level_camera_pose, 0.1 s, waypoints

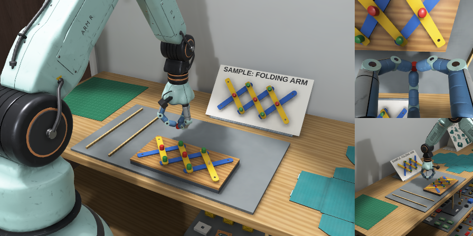R -5 539 948, -1 100 0, -53 0 85, 10, tips 0 -12 132, 12 6 132, -12 6 132. Base. Camera 618, -1 47 88, 100 1 0
R499635487499600500447500585010t500500500i500500500m500500500 B500500500

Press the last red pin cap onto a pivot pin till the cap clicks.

R516635457500600500447500585006t500501499i498499498m502500499 B501501500
